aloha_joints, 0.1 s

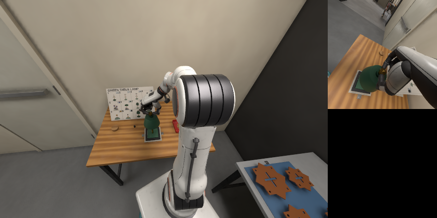R joints 25 6 112 22 74 -121, 530 -67 241, -1 1 -100, 57 82 0, 10, tips 24 43 154, 25 86 156, 9 62 93, -14 58 83, -30 59 75. Torso joints 485. Camera 14 115 797, 64 -36 -68, -49 -87 0
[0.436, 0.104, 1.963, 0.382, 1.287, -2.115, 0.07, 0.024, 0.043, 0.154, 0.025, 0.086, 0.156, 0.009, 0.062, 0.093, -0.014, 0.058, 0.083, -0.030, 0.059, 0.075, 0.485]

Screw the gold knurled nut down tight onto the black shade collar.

[0.419, -0.035, 2.118, 0.507, 0.988, -1.760, 0.00, 0.025, 0.048, 0.152, 0.026, 0.081, 0.154, 0.009, 0.063, 0.090, -0.014, 0.059, 0.081, -0.030, 0.059, 0.073, 0.485]
